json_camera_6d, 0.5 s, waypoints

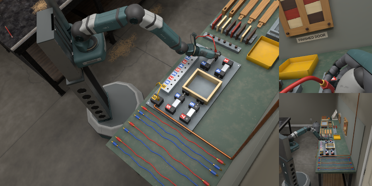R 473 -253 1417, 76 -22 61, 60 59 -54, 0, tips 11 35 105, 19 55 108, 6 45 63. Base. Camera 2100, -16 -47 -87
{"arm": {"position": [0.473, -0.253, 1.417], "rotation": [0.242, -0.776, -0.582, 0.598, 0.592, -0.540], "gripper": 0.000, "thumb": [0.011, 0.035, 0.105], "index": [0.019, 0.055, 0.108], "middle": [0.006, 0.045, 0.063]}, "base": [0.000, 0.000, 0.000]}

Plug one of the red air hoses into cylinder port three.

{"arm": {"position": [0.473, -0.253, 1.417], "rotation": [0.242, -0.776, -0.583, 0.600, 0.592, -0.539], "gripper": 0.000, "thumb": [0.021, 0.056, 0.092], "index": [0.025, 0.029, 0.084], "middle": [0.006, 0.045, 0.063]}, "base": [0.000, 0.000, 0.000]}
